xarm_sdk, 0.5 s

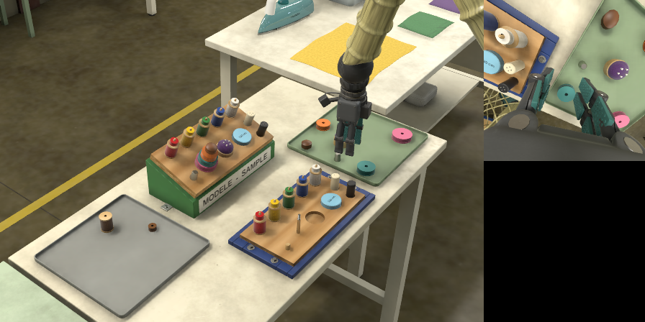R 478 -570 97, -1 1 -100, -32 -95 0, 49. Base. Camera 578 1019 1204, 9 -80 -60, -99 -11 0
arm.set_servo_cartesian([477.9, -569.6, 97.0, -179.8, 0.6, -18.5])
arm.set_gripper_position(370)
base.move(0.0, 0.0, 0.0)

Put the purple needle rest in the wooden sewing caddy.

arm.set_servo_cartesian([486.8, -669.8, 88.4, -180.0, 0.6, -9.8])
arm.set_gripper_position(438)
base.move(-0.1, 0.0, 0.0)
